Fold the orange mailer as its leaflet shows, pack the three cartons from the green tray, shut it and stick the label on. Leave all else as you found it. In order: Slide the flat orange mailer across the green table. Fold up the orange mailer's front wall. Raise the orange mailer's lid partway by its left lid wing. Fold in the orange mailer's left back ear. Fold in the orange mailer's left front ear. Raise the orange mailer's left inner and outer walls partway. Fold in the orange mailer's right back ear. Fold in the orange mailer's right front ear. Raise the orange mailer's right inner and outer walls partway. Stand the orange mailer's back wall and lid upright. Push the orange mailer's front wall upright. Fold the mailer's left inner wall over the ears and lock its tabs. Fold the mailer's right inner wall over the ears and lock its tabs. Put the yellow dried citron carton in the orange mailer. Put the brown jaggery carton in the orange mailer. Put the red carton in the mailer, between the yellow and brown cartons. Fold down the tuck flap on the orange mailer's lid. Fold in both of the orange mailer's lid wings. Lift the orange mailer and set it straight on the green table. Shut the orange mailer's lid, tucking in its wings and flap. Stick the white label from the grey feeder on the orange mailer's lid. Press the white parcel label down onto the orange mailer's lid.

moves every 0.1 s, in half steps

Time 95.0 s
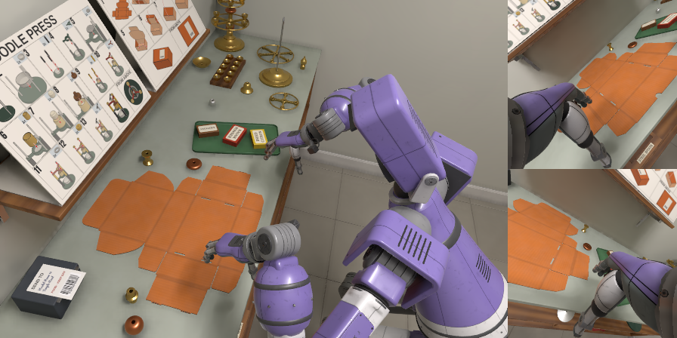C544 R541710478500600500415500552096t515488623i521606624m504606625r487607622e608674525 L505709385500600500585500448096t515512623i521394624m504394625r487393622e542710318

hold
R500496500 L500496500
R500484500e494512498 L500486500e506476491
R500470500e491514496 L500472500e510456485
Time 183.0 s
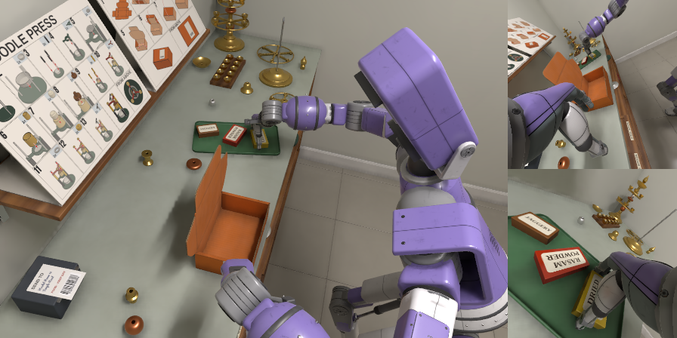C544 R523742546500600500481501598088t515496625i521601626m504597626r487597622e603686514 L509695357500600500508500400075t515498624i521408625m504409625r487408622e561652282

R501428498500498500500e506468517
R499410487502496501500t501514501m500497500r500498500
R498420467500492500500
R495450438501482503500
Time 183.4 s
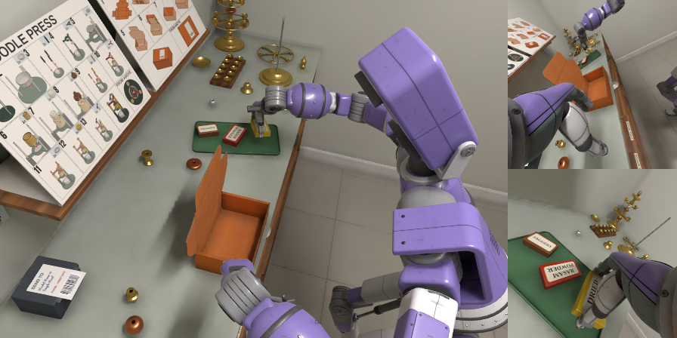C544 R523724541499600501476499597087t515497625i521600626m504597625r487597622e605680517 L509695357500600500508500400075t515498624i521408625m504409625r487408622e561652282

R494482413503476503500
R495494401503474503500
R494494396503472503500e503506499
R494496396501472503500
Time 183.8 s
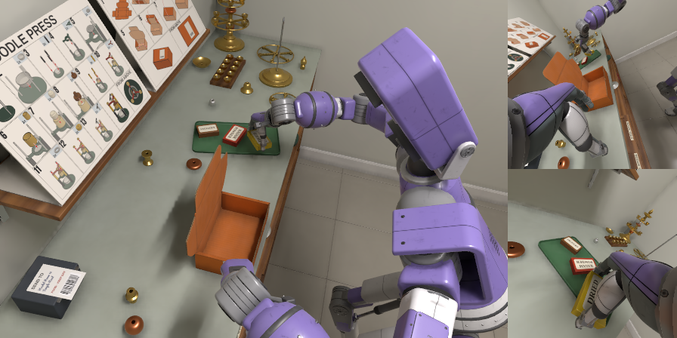C544 R521723519496600503457496590087t515497625i521600626m504597625r487597622e607681517 L509696357500600500508500400075t515498624i521408625m504409625r487408622e561652282

R494496398501472503500
R494496398501472503500
R493496400501472503500
R490496397499470502500e472518484
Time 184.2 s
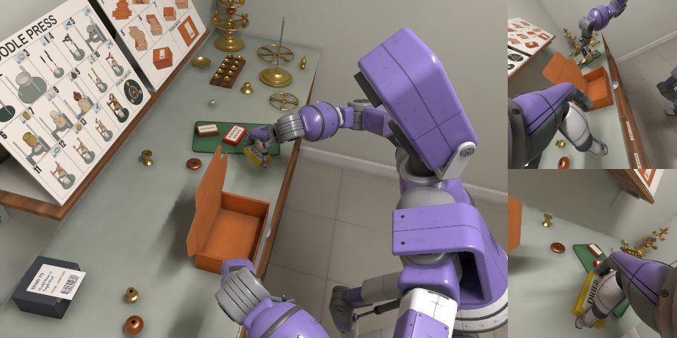C544 R520722496493600503439493579087t515497625i520600626m504597625r487597622e604685515 L509695357500600500508500400075t515498624i521408625m504409625r487408622e561653282

R485494399498470499500e463518481
R482492400497470497500e455520473
R480492399495470496500e450520469
R482492400495470496500e448518468
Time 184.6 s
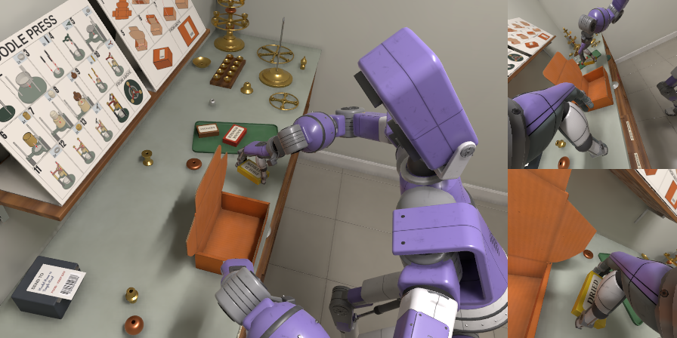C544 R516720474495600500422496563087t515497625i520600626m504597625r487597622e595690509 L509695357500600500508500400075t515498624i521408625m504409625r487408622e561652282

R482492400495470496500e446518463
R481492402496472494500e445514460
R480492401496472494500t499513502i501495501r500498500e443510455
R478492399495472496500e443510453
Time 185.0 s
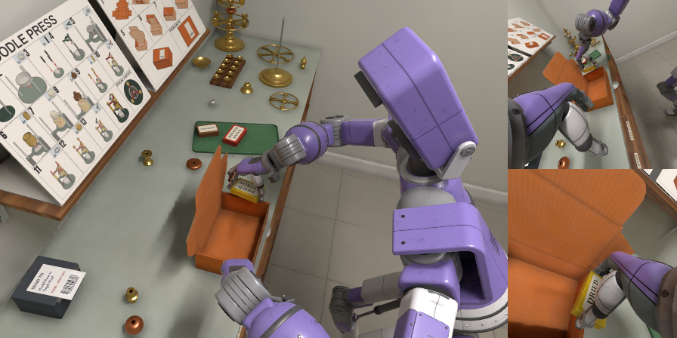C544 R512718452499600496410501544087t515496625i521600626m504597626r487597622e582693500 L509695357500600500508500400075t515498624i521408625m504409625r487408622e561652282

R480494401495474496500
R478496400499478497500
R474498403502484501500t501515502i500496501m500499500r500498500
R472502398504488501500
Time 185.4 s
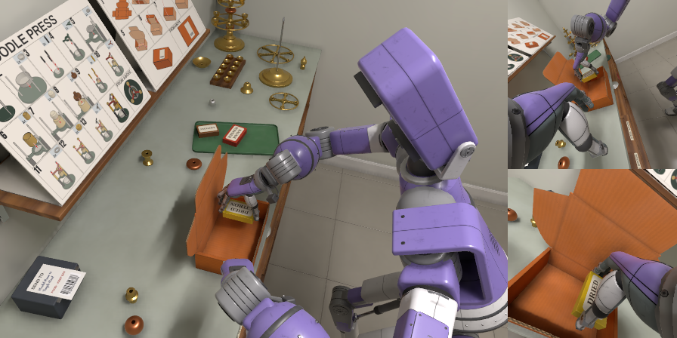C544 R507718430501600496405502530088t514496625i521600626m504597626r487596622e569695487 L509695357500600500508500400075t515498624i521408625m504409625r487408622e561652282

R470504399504492501500e445496422
R471504402504492501500e449490423
R476502410504492501500e458492427
R486502443504494501500
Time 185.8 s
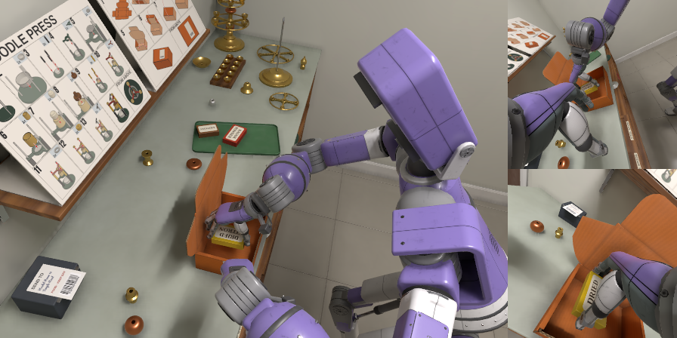C544 R501719409501600500403501524087t515496625i521600626m504597625r487596622e558694469 L509696357500600500508500400075t515498624i521408625m504409625r487408622e561653282

R496500483
hold
hold
hold
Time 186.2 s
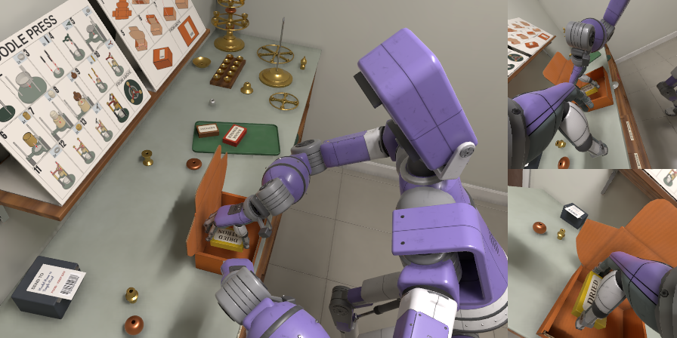C544 R501719409501600500403500524087t515496625i521600626m504597625r487596622e557693467 L509695357500600500508500400075t515498624i521408625m504409625r487408622e561653282

Rt502514502i499497501r500497501 L500500500
R500522500
R500560500
R500584500
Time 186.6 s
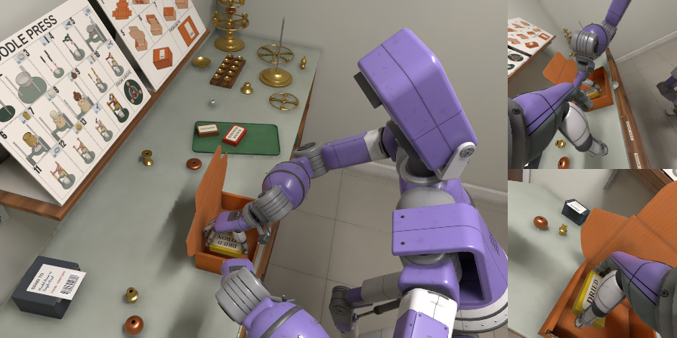C544 R501727409501600500403501524087t517497625i520601626m504598625r487597622e559696468 L509695357500600500508500400075t515498624i521408625m504409625r487408622e561653282

R500590500t499512501i500495501m500497500r500498500e527530502
R500580500e522522500
R500554500
R500528500t499506501i500498501m500498501r500499500
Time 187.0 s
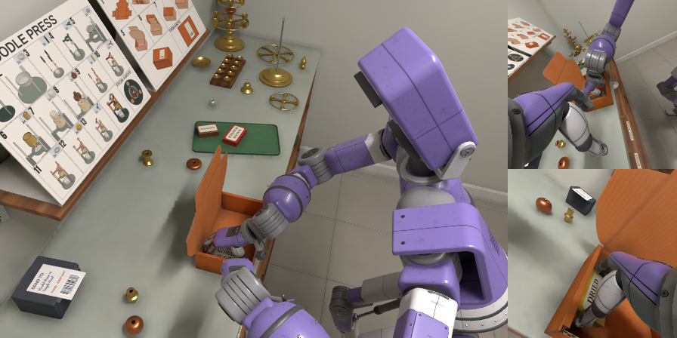C544 R500742409501600500403500524086t516498625i520600626m504598625r487597622e564701467 L509695357500600500508500400075t515498624i521408625m504409625r487408622e561652282

R500510500t500499500i500501500m500499500
Rt500499500i500501500m500501500r500501500
Rt500499501i500501500m500502500r500502500
Rt500499500i500501500m500503500r500503500
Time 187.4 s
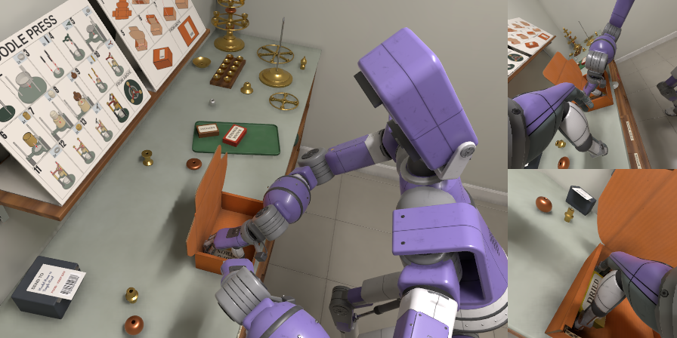C544 R500743409500600500403500524093t516493625i520604625m504600626r487599622e564702467 L509695357500600500508500400075t515498624i521408625m504409625r487408622e561652282

Rt500499500i500502499m500503500r500503500
Rt500499500i500503499m500504500r500503500
Rt501499500i500503498
R500500500t500499500i500501500
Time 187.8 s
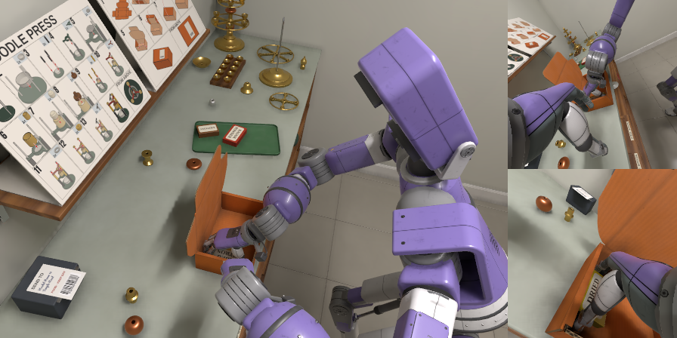C544 R501743409500600500403500524096t517492624i520606624m504603626r487602622e564702467 L509695357500600500508500400075t515498624i521408625m504409625r487408622e561652282

Ri500498501r500501500
Ri500498501
hold
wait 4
R500464500
